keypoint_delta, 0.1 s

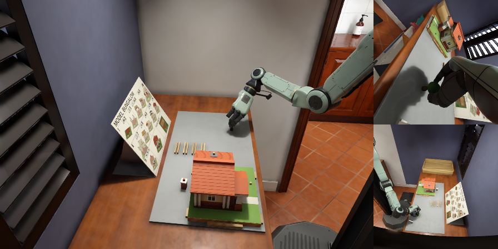R 225 747 1100, -42 90 13, -38 -4 -92, 19, tips 20 28 149, 20 80 150, 8 53 89, -13 48 79. Base. Camera 809, -1 57 82, 100 1 0

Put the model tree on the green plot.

R500500500494500485506501515t501516496i502487496m500500496r500500496 B500500500
